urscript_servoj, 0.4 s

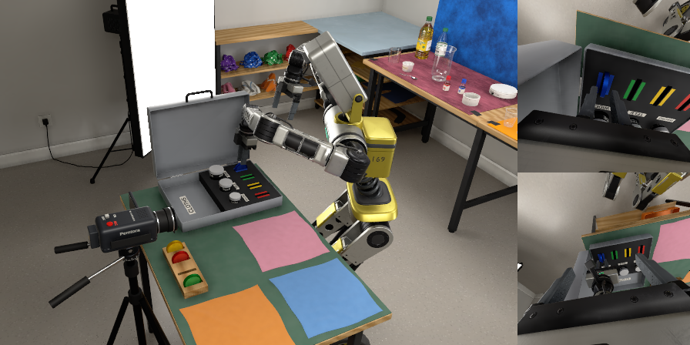R joints 150 61 -102 135 -51 88 -135, 267 -176 283, 22 13 -97, -49 87 1, 110. L joints 106 -14 -109 72 -77 77 -71, 424 -125 83, 15 8 -99, -46 89 0, 24. Torso joints 314. Base. Camera 350 1597 1130, 0 -84 -54, -100 -2 3
servoj([2.6253, 1.0626, -1.7876, 2.3547, -0.8930, 1.5334, -2.3618]) # right
rq_move(0) # right
servoj([1.8517, -0.2467, -1.9023, 1.2485, -1.3383, 1.3466, -1.2309]) # left
rq_move(199) # left
set_torso([0.314])
set_base([0.000, 0.000, 0.0000])

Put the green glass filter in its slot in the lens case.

servoj([2.6248, 1.0615, -1.7878, 2.3540, -0.8933, 1.5332, -2.3618]) # right
servoj([1.9370, -0.0820, -1.8541, 1.3913, -1.3107, 1.3960, -1.2597]) # left
set_base([0.000, 0.000, 0.0004])
